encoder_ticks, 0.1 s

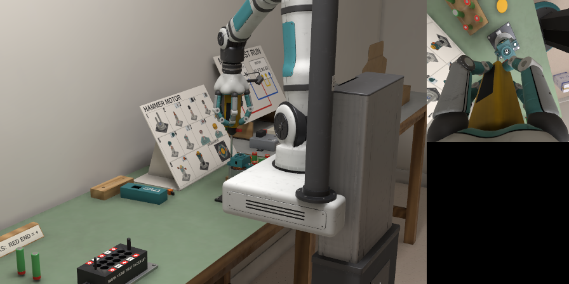R joints 35 3 120 0 56 -131, 404 -243 1099, 1 -1 -100, -10 100 -1, 34, tips 0 -29 145, 27 -10 145, 9 21 144, -6 23 144, -24 -6 145. Torso joints 722. Base. Camera -582 1463 1594, 50 -82 -27, -85 -52 0
2449,2081,3416,2046,2683,561,34,0,-29,145,27,-10,145,9,21,144,-6,23,144,-24,-6,145,722,0,0,2048

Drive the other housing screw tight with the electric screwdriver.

2452,2077,3416,2053,2685,502,20,0,15,112,-25,8,93,-14,-20,95,15,-20,95,25,8,93,722,0,0,2048
